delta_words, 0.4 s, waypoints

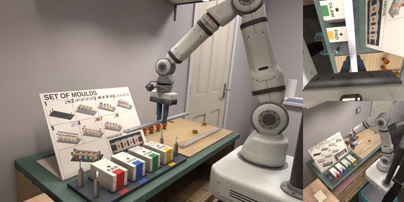R 60 253 934, 0 100 1, -77 -1 64, 19. Base. Camera 1286, 1 18 98, 100 -6 0

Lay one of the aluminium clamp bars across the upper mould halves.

R left 106 down 13 near 133 tipnear 1 close 9 B500500500
